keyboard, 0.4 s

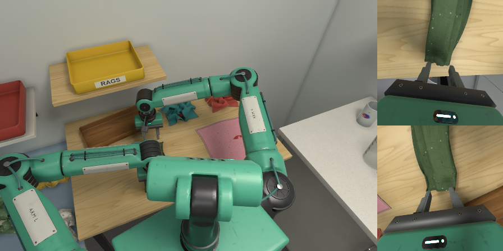R -160 853 698, 1 100 -5, -98 0 -18, 46. L -119 853 470, -1 100 6, 98 0 18, 46. Base. Camera 921, 0 74 67, 100 -1 0

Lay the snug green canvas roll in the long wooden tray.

R> d15 f3 w3 k1 j3 x1 L> d16 f3 w3 j3 x1
